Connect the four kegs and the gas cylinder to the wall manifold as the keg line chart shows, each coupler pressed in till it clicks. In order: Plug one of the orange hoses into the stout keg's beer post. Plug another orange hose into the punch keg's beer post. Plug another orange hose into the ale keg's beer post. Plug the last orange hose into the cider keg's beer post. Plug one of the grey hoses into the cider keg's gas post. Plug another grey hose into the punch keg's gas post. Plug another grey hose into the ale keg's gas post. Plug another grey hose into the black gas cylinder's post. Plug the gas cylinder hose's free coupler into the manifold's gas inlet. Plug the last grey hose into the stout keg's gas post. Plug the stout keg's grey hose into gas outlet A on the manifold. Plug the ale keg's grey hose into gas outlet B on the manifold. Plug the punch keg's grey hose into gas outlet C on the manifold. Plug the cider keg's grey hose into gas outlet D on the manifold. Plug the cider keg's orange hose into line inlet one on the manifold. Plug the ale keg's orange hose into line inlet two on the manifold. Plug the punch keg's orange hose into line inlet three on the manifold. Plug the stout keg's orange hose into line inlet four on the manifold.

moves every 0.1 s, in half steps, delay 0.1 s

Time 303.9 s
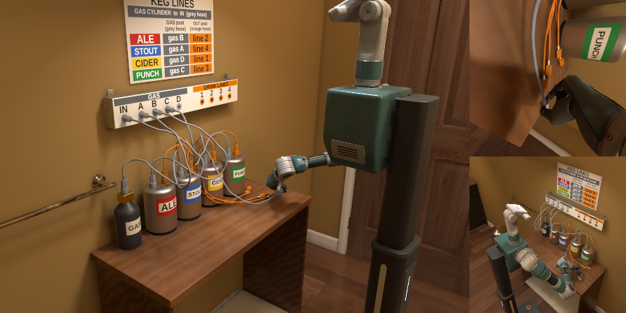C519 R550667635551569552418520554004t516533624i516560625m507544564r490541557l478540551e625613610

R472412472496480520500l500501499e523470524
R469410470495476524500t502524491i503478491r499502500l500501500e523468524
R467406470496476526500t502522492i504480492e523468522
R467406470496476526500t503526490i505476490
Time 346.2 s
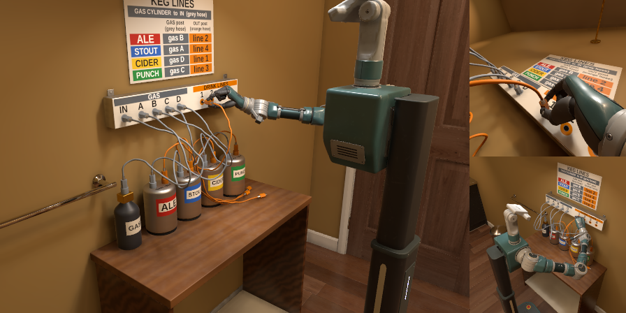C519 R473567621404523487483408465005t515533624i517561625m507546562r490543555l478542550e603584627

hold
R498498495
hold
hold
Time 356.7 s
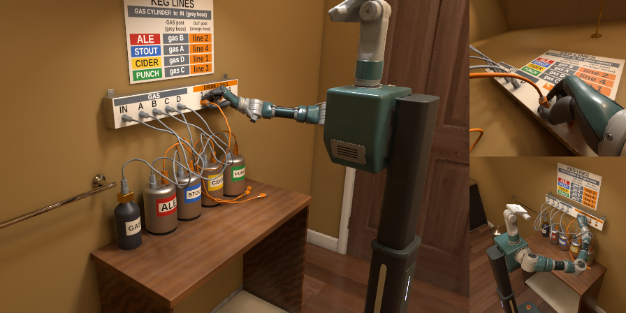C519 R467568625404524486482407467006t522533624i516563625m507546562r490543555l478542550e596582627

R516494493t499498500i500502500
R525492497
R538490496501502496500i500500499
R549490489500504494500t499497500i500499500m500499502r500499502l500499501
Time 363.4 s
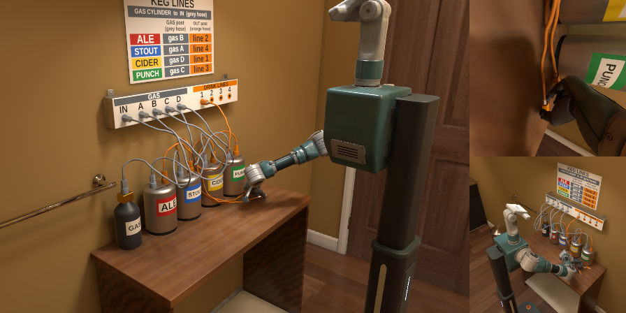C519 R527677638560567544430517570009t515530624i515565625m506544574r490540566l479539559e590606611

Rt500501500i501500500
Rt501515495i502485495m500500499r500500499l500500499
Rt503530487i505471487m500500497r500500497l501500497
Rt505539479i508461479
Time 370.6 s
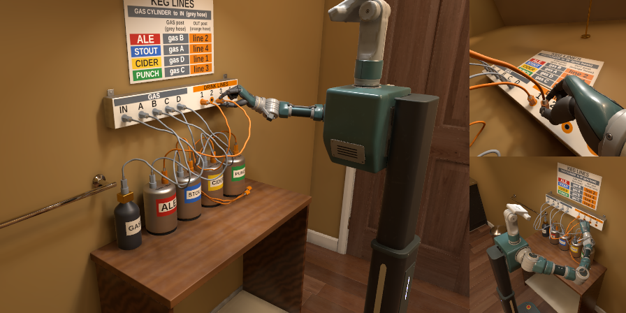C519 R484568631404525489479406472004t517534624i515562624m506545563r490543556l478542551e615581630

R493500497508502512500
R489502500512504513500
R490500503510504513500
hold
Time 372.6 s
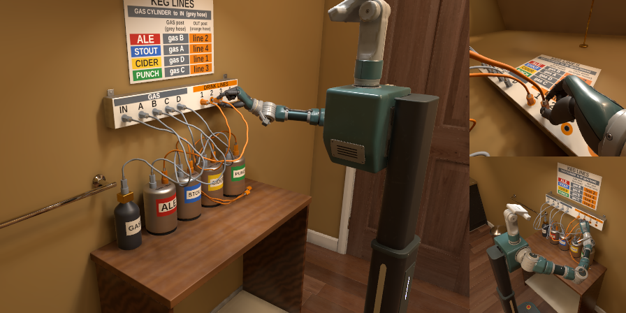C519 R482568632401515493488407465004t515534624i516562625m506545563r490543556l478542551e611585628

hold
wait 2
R498498499496502494500
R497498503493502491500
R494498504
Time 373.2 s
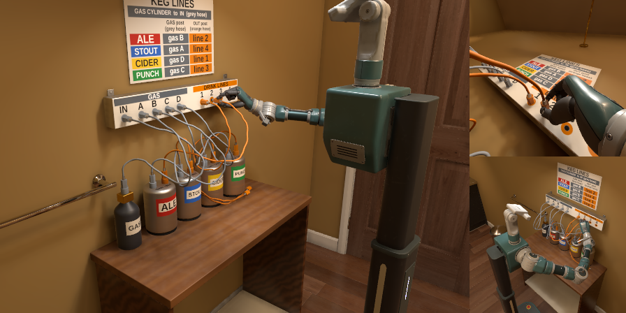C519 R482568632402517493486407467004t515534624i516562625m506545563r490543556l478542551e611585628

R492498503
R490498503
R490498503
R492502503t503519493i502483494
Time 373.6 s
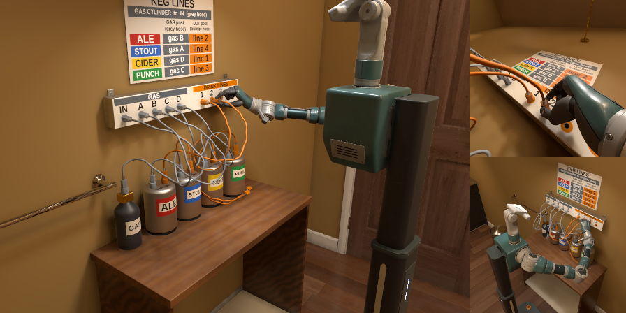C519 R480568633402519493484406469004t516534624i516561625m506545563r490543556l478542551e610584629

R491502505t503524490i503479491
Rt503527488i504475489
Rt504531485i506472486
Rt504534483i506468484
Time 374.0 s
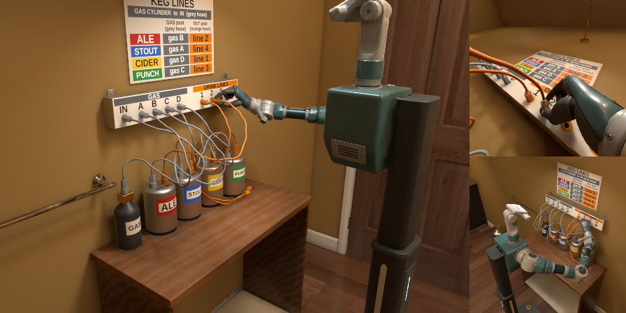C519 R479568634402519493484406468004t517534624i516561624m506545563r490543556l478542551e608583629

Rt504537480i506465481
Ri507465481
hold
hold
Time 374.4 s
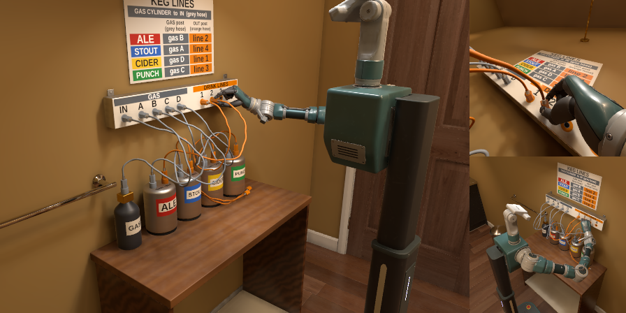C519 R479568634402519493484406468003t517535624i516561624m506545563r490543556l478542551e608583629

R493504502
R489506506
R487506510
R485506511499502497500
R481508514
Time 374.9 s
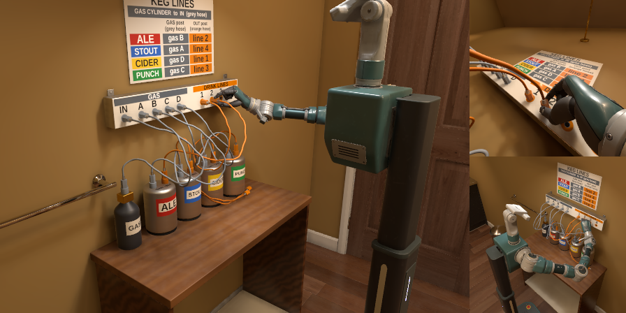C519 R479568635402519492485406468003t518535623i516561624m506545563r490543556l478542551e607583628

R481510516
hold
hold
hold
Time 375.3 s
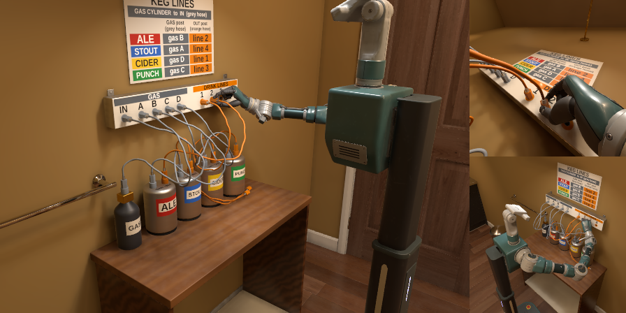C519 R478568635402519492485406468003t518535623i516561624m506545563r490543556l478542551e605583628

R488508508t502528487i505472487
R491506507t500510497i501490497
R492504503t500499500i501500500
R495502502i501501500
R499500497t500498500i501501500
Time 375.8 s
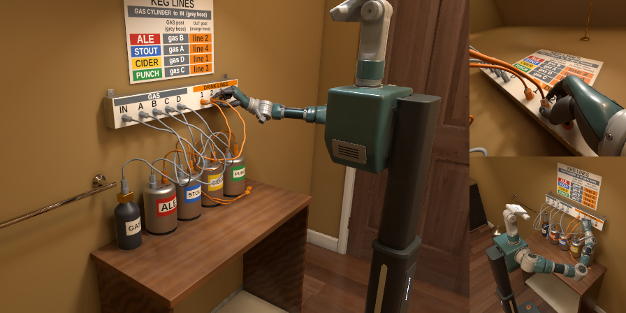C519 R478568636402519493484406469005t518534624i516564625m506545563r490543556l478542551e606583628

R507496492t500498500i500501500
R519492490t499493500i500503500m500499502r500499501l500499501
R526492493t498492500i499505500m500499505r500500503
R536492491501502498500m500500506r500499504l501498505
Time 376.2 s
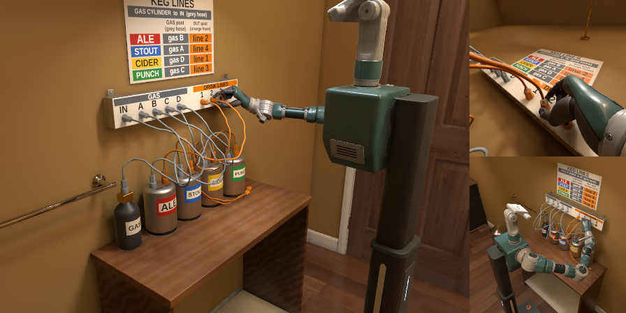C519 R479568636402520493483406469011t518530624i517567625m506545564r490542557l478541551e608583629

R548492487502504494500t498497501i499501501m500500506r500497504l501499504
R562492475504506491500i499499500m500500506r500498506
R571494462506510485500m500499504r500500504l500500502
R578500445507516477500m500499503r500501503
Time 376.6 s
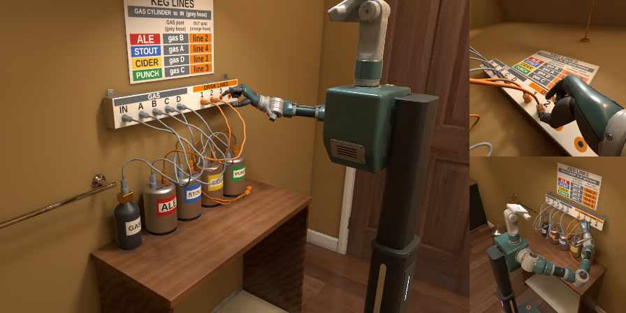C519 R490567633403525497477408468016t516525624i515569625m506544572r490540563l478540556e619582630

R580502433508520473500m500500502r500500502l500500502
R578508428510520470500
R574514433510520470500l500500502
R571526446510522470500r500500501
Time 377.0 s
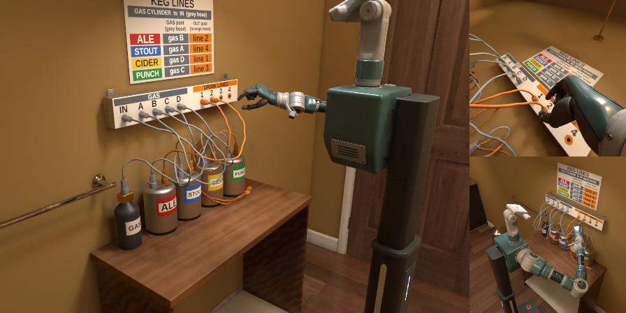C519 R507568621410543513456417467016t515525625i515569625m506544574r490540565l478540558e639579628

R566542459510522470500l501500501
R558558478509522467500
R552572493509522467500
R546584503511522468500
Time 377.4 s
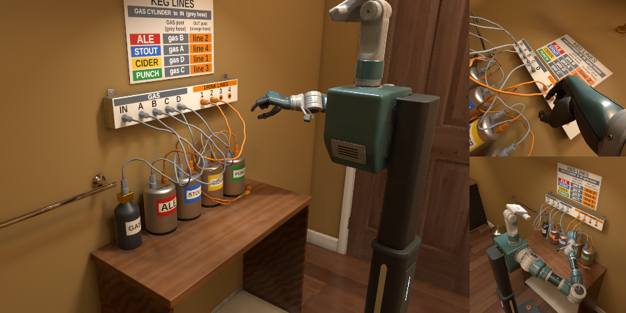C519 R521579615425559530434431471016t515525625i515569625m506544574r490540566l479540559e652576624

R542588508511522468500e521492491
R532590513511522468500e508502497
R520592514510522470500e491516501
R505596515508522469500
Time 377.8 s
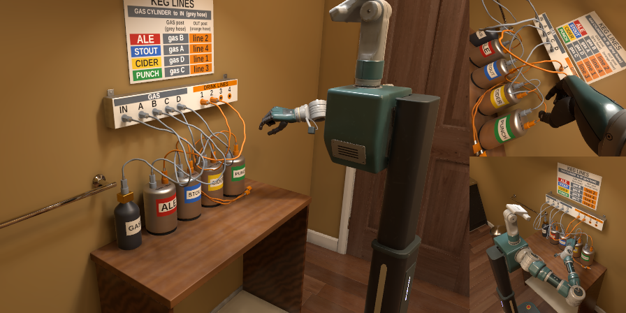C519 R529597618446571545416449479016t515525625i515569625m506544574r490540566l479540559e656576623

R491596518509522467500
R477596519511522468500
R468596520511522468500
R464598520511522468500
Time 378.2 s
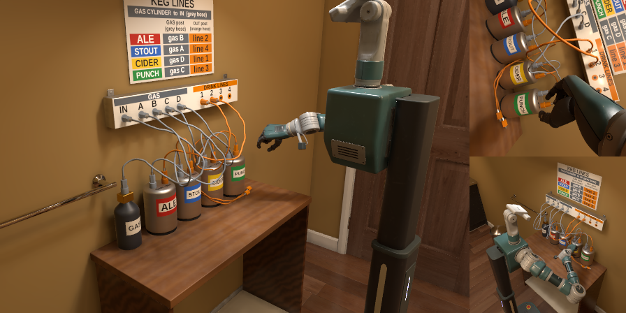C519 R528618623471577556405471491016t515525625i515569625m506544574r490540566l479540559e646585624

R463598522510522470500
R463598522510524470500
R463600522510524470500e408544483
R461598521510522470500
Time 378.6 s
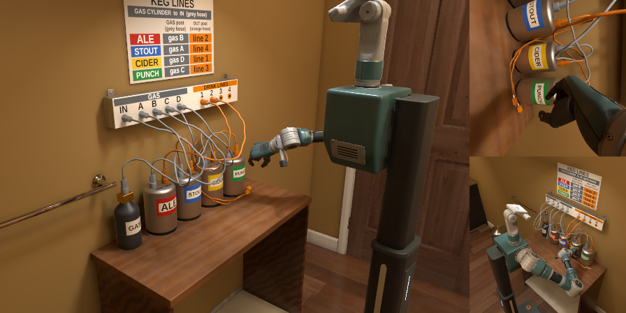C519 R521639629498577564400493505016t515525625i515569625m506544574r490540566l479540559e628598622

R463596522512520470500
R467594519510518474500
R469586518508516480500
R477570515504512484500
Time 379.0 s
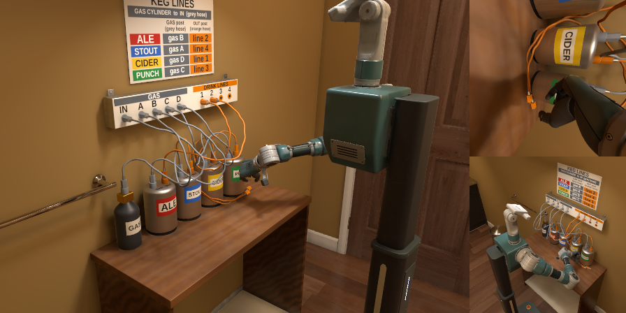C519 R515658634523570568403512520016t515525625i515569625m506544574r490540566l479540559e609606616

R482552512504508491500
R489534506
R493520502
R497508501
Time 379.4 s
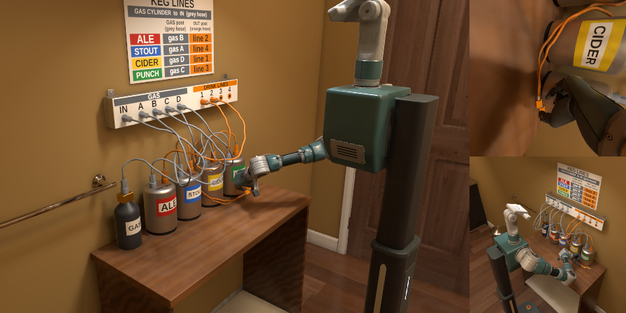C519 R511668636530567568405518525016t515525625i515569625m506544574r490540566l479540559e599610611

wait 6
R501500498
hold
hold
R501498498
R502498501500498500500
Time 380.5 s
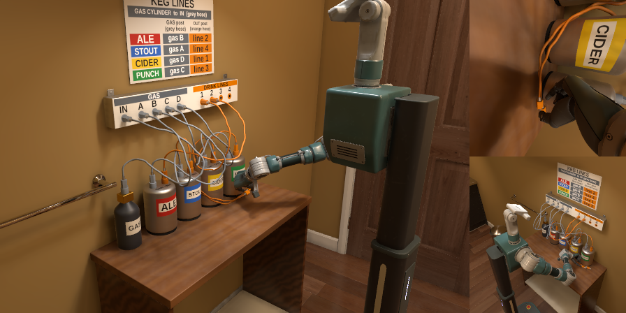C519 R511669637530567568405517525016t515525625i515569625m506544574r490540566l479540559e599610611

R507498505500494504500e516492513
R515496512501486509500
R522496521502478516500
R528498528502472522500
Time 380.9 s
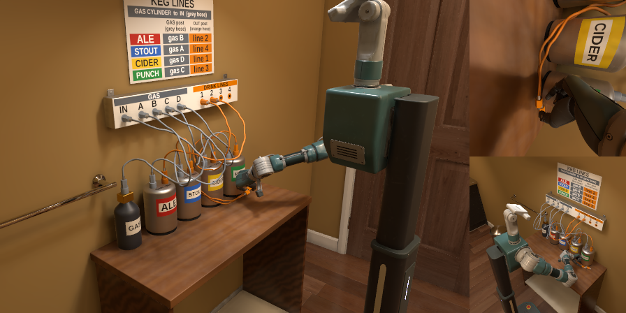C519 R513669639522568570403513518016t515525625i515569625m506544574r490540566l479540559e603609613

R531498530503470525500
R529498531502470522500
R516506524502476518500
R503514519502486512500
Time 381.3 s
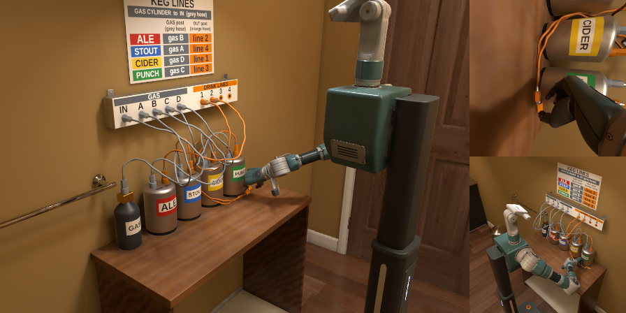C519 R518669646497569573400497498016t515525625i515569625m506544574r490540566l479540559e619606617

R497520507
R497520503500500500500
R502516494499506497500
R508512490499512497500
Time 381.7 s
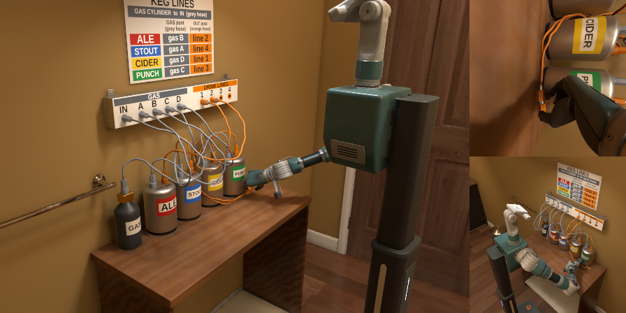C519 R517673648492568573400494495016t515525625i515569625m506544574r490540566l479540559e621607616

R513506484498520495500
R514506480497526490500
R513504479496532488500i501497500e471512491
R515504478496534488500e466512489
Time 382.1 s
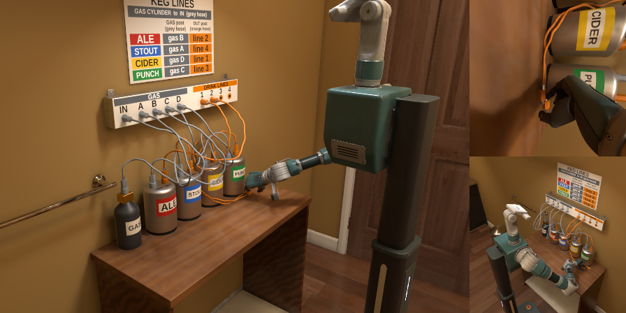C519 R520674645506569572400498509017t515525625i514571625m506544574r490540566l479540559e619609614

R516504476496536488500
R518504477495538485500i501495500
R514500482495538485500i502495500
R508496484495538485500i502494500
